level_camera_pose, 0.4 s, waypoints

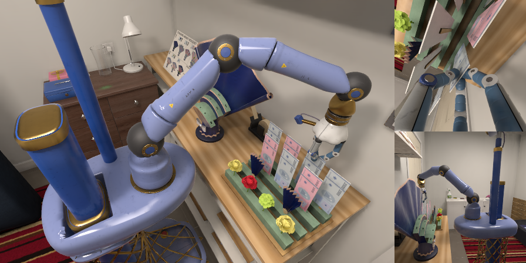R 379 529 482, -1 100 0, 88 1 47, 4, tips 0 -10 147, 8 6 147, -8 5 147. Base. Camera 754, -1 65 76, 100 2 0
R595632370499600500588501547004t500500500i500500500m500500500 B500500500

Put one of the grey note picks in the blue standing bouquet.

R595628370499600500588501547000t500515493i486491491m515491489
